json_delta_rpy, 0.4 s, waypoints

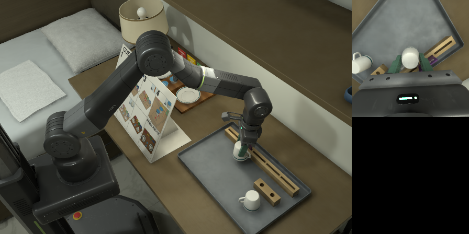R 625 -199 85, -19 9 -98, 41 91 0, 48. Base. Camera 187 -904 1126, 20 66 -72, 92 -38 -10

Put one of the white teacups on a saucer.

{"arm": {"position": {"x": -7.0, "y": 88.5, "z": 20.5}, "rotation": {"roll": -0.1, "pitch": 0.0, "yaw": -1.7}, "grip": 0.35}, "base": {"forward": -0.1, "left": 0.1, "turn_left": 0.0}}
